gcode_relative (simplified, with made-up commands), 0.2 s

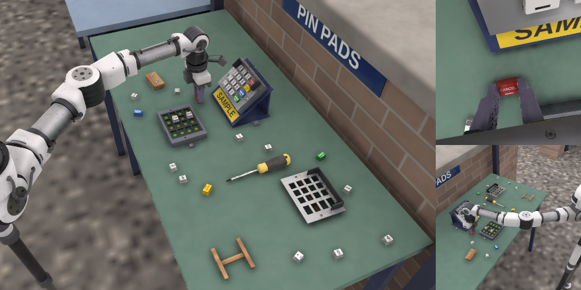R 763 464 22, 2 1 -100, 21 -98 0, 25. Base. Camera 572 -576 913, 16 66 -73, 97 -23 1

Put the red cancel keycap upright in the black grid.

G91 G1 X0.1 Y0.0 Z4.2 A0.0 B0.0 C0.0 S19.0
